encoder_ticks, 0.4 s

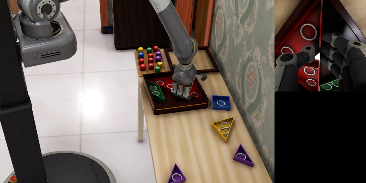R joints -14 76 -29 88 69 39 72, 657 -43 723, 15 11 -98, -82 -54 -19, 0, tips 0 -11 175, 30 9 177, 0 10 177, -30 10 177. Torso joints 870. Base. Camera -97 -1288 1814, 30 74 -60, 93 -38 0
1886,2915,1719,3044,2835,2493,2864,0,0,-11,175,30,9,177,0,10,177,-30,10,177,870,0,0,2048

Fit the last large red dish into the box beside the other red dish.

1890,2919,1725,3041,2846,2486,2856,0,0,16,160,30,-5,171,0,-4,171,-30,-5,171,870,0,0,2048
